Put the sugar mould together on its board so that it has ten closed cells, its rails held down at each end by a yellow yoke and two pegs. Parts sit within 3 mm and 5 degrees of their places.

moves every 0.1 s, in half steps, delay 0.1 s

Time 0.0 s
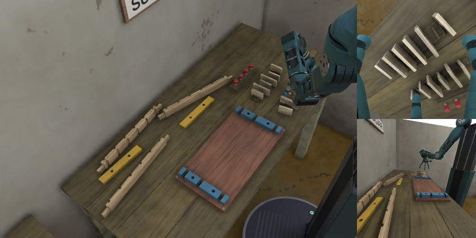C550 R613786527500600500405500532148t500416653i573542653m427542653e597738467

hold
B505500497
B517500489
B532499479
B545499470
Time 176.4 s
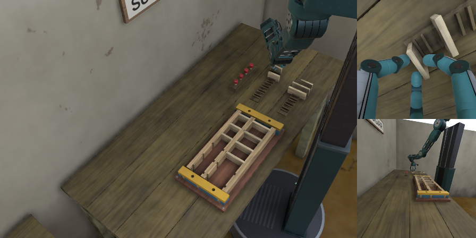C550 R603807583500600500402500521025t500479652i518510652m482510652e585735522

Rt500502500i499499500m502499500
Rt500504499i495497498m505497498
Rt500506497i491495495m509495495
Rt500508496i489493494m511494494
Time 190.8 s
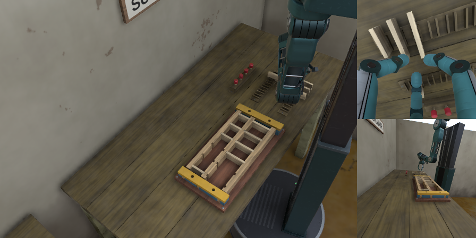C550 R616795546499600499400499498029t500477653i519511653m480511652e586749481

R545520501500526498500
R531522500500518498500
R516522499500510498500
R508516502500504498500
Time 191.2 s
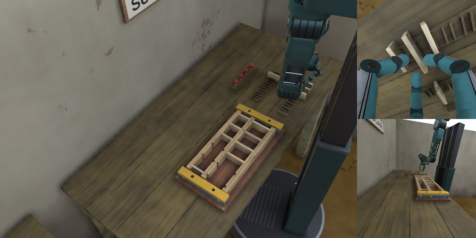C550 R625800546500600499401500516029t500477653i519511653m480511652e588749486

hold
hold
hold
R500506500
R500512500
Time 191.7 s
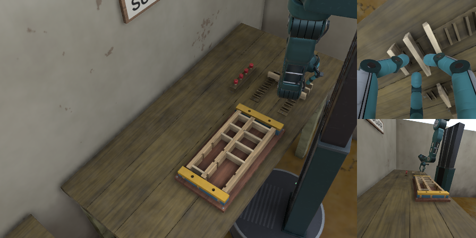C550 R626801546500600500401500517029t500477653i519511653m480511652e589749486

R500520498
R500524498
R500520500
R500514500
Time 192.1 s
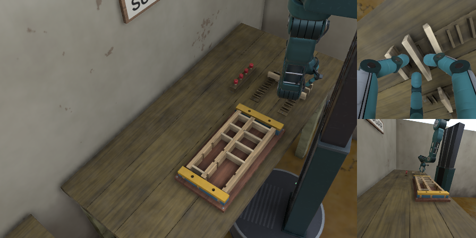C550 R626805546500600500401500517029t500477653i519511653m480511652e589749486

hold
hold
hold
Rt500505500i495497500m504498500
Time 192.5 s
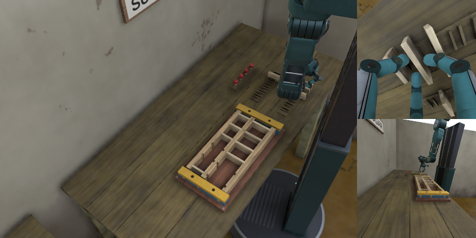C550 R626807546500600500401500517029t500477653i519511653m480511652e589749486

hold
Rt500505500i495497500m504498500
Rt500505500i496498499m504498500
Rt500501500m501499500
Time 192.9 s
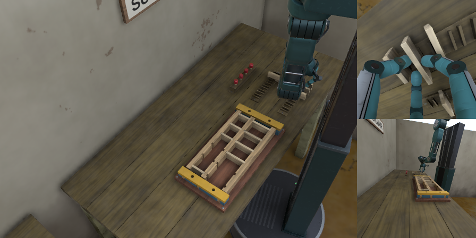C550 R626807546500600500401500517020t500482653i515509653m484509652e589749486

Rt500504498i494496497m505497498
Rt500507496i490494494m509495495
Rt500508496i488493494m510494494
R500494500m508495496
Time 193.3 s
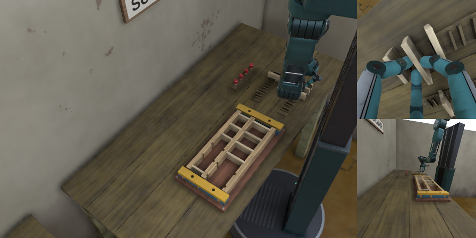C550 R626807546500600500401500517014t500485652i513508652m487507651e589749486

R500480500i488493494
R500462500i489493494m506497497
R500444502m507496496
R500442502
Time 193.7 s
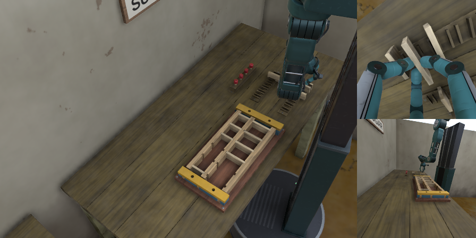C550 R626803546500600500401500517011t500487651i513508652m489506650e589749486

R500458500
R500476498
R500490500500502500500
R500498500
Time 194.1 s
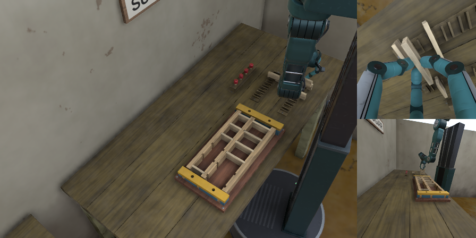C550 R626793546500600500401500516011t500487651i513508652m489506650e589749487

hold
hold
R493492503500496502500
R482482509500492502500
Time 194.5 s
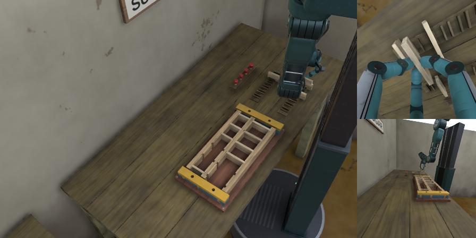C550 R626793546500600500401500517011t500487651i513508652m489506650e589749487

R460478519500482500500
R437482529500472500500
R423490530500466500500
R415494528500464500500
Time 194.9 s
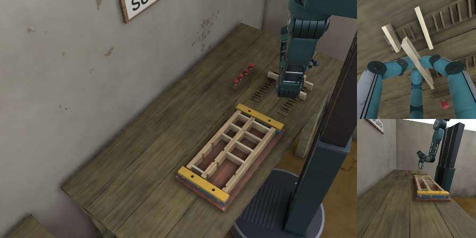C550 R616789551500600500400500501010t500487651i513508652m489506650e588749488

R412498524498464502500
R411498517498464502500
R410500511500462502500
R411500507500462502500
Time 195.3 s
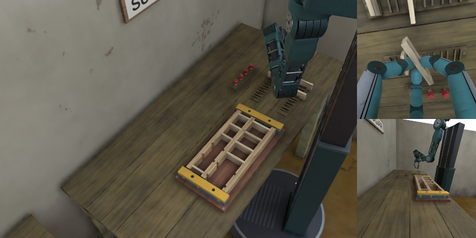C550 R597788555501600498403500474010t500487651i513508652m489506650e584749488

R410500503500464502500
R409500498500464502500
R410500491500462502500
R413500487500462502500
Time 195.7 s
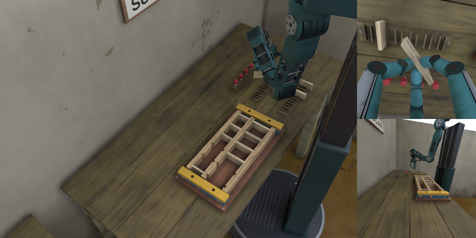C550 R577788555501600498414500449010t500487651i513508652m489506650e581749487

R414500481500464502500
R415500475498464502500
R416500469498464500500
R417500465500464500500
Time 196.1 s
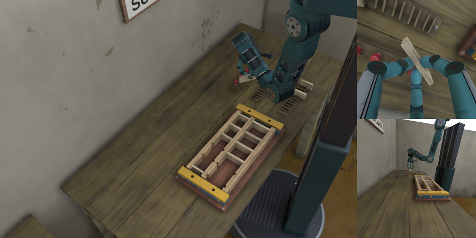C550 R559788550501600498431499427010t500488651i513508652m489506650e579749485

R420500462500462502500
R423500456498462502500
R426500451498464502500
R429500447498464500500
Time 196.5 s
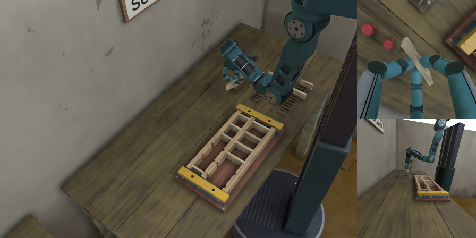C550 R542789541503600498454499411010t500488651i513508652m490506650e577749482

R433500444498462500500
R436500441498462502500
R441500438498464502500
R444500434498464500500
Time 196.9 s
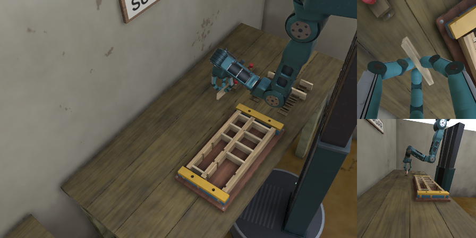C550 R527789529504600498480498402010t500488651i513508652m490506650e576749480

R448500431500464500500
R451500427500464500500
R456500424498464500500
R460498421498462500500
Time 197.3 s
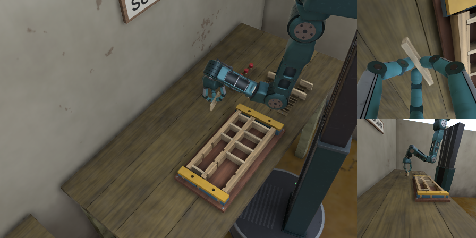C550 R517789513505600499507499400010t500488651i513508652m490506650e575749477

R467498420498462502500
R471500419498464502500
R477500418498464500500
R482500415498462498500
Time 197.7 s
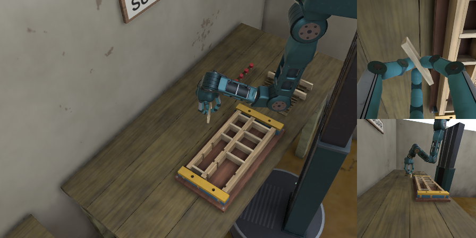C550 R510788496505600500534498406010t500488651i513508652m490506650e576749475

R486500414498462500500
R490500415498464500500
R496500416498464500500
R502500415500464500500
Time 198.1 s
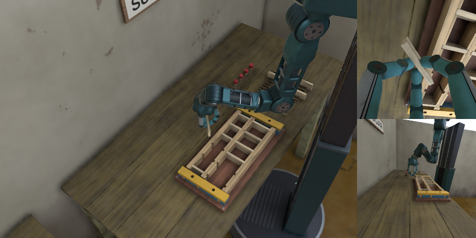C550 R507788478506600502559498419010t500488651i513508652m490506650e576749473

R508500416500464500500
R510500416498462498500
R516500416498462498500
R520500418498464500500
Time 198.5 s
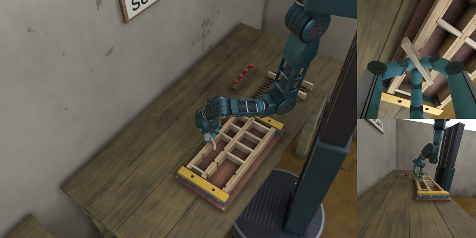C550 R509788459506600504579497439010t500488651i513508652m490506650e578749471

R526502419498464500500
R531504423498464498500
R535506427500464498500
R535508434500466500500
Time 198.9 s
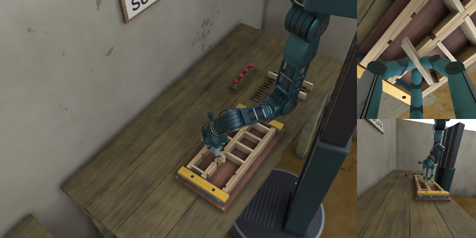C550 R515789442506600506592497462010t500488651i513508652m490506650e579749470

R531510445498474500500
R524512460498480498500
R517512477498486498500
R511510488500492500500
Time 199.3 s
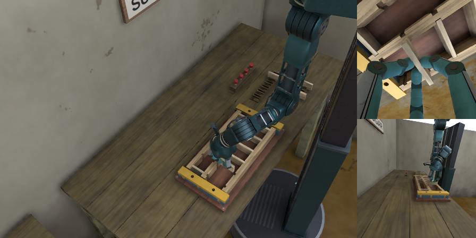C550 R521791432505600507598496480010t500488651i513508652m490506650e581750470

R505506495
hold
R498500500498500500500
hold
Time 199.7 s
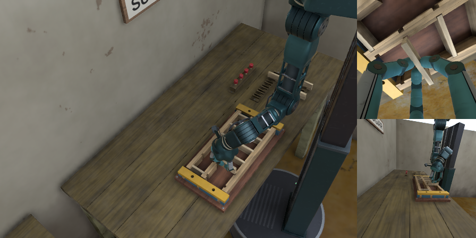C550 R522792431505600507598497482010t500488651i513508652m490506650e581750470

R500500500
hold
R502502500
R502504500502500500500
R500508500
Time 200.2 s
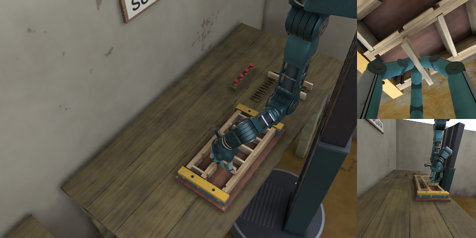C550 R522793431505600507598496482010t500488651i513508652m490506650e581750470

R500508500
R500510500
R500512500
R500508500
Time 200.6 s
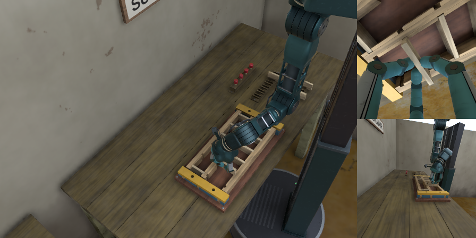C550 R522795430505600507598497482010t500488651i513508652m490506650e581750470

hold
hold
R500514500
R500526500500500498500
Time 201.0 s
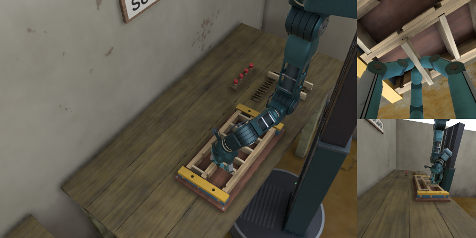C550 R522796430505600507598497482010t500488651i513508652m490506650e582750470

R500530500
R500526500
R500520500
R500514500
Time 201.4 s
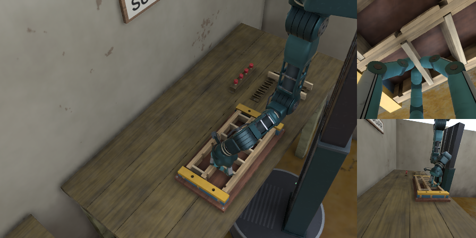C550 R523802431506600508598496482010t500488651i513508652m490506650e582750471

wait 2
R500500500
hold
Rm506497497
Rt500501499i493496496m502499498
R498498500t500495501i500500499m496502501
